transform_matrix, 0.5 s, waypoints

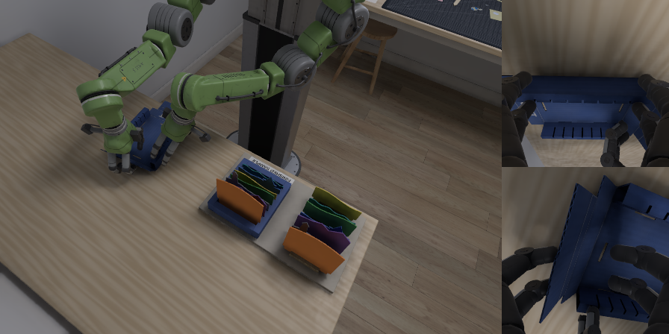R 543 -112 851, -6 -6 -100, -88 -47 9, 48, tips 18 -32 131, 18 32 131, -18 32 130, -18 -33 131. L 438 -48 861, 6 -36 -93, 99 14 0, 116, tips 18 66 147, 18 -66 147, -18 -67 146, -18 66 147. Base. Camera 811 417 1574, -50 -26 -82, -54 84 6
right matrix: 0.473 -0.879 -0.065 0.543 -0.881 -0.469 -0.063 -0.112 0.025 0.087 -0.996 0.851; gripper: 0.048; thumb: 0.018 -0.032 0.131; index: 0.018 0.032 0.131; middle: -0.018 0.032 0.130; ring: -0.018 -0.033 0.131
left matrix: -0.130 0.990 0.055 0.438 0.923 0.142 -0.358 -0.048 -0.362 0.004 -0.932 0.861; gripper: 0.116; thumb: 0.018 0.066 0.147; index: 0.018 -0.066 0.147; middle: -0.018 -0.067 0.146; ring: -0.018 0.066 0.147
base: 0.000 0.000 0.000

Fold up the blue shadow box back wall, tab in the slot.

right matrix: 0.474 -0.880 -0.037 0.514 -0.880 -0.475 0.013 -0.110 -0.029 0.027 -0.999 0.864; gripper: 0.049; index: 0.018 0.032 0.130; middle: -0.018 0.033 0.130; ring: -0.018 -0.030 0.130
left matrix: -0.126 0.991 0.042 0.435 0.932 0.133 -0.336 -0.047 -0.339 -0.003 -0.941 0.847; gripper: 0.115; thumb: 0.019 0.066 0.147; middle: -0.018 -0.060 0.148
